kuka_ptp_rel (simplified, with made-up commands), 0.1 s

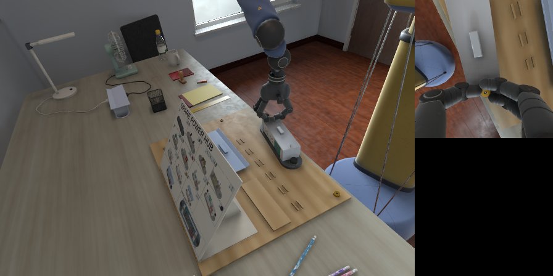R joints 82 51 -124 117 -56 -25 -168, 540 -326 80, 2 -4 -100, 75 -65 5, 2, tips 0 -14 158, 15 1 154, -15 20 160. Torso joints 903. Camera 1191 188 707, -41 -64 -65, -77 62 -13

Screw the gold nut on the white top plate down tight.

PTP_REL {A1 -0.25, A2 0.00, A3 0.44, A4 -0.19, A5 -0.39, A6 0.18, A7 3.44}
GRIP(0.0)
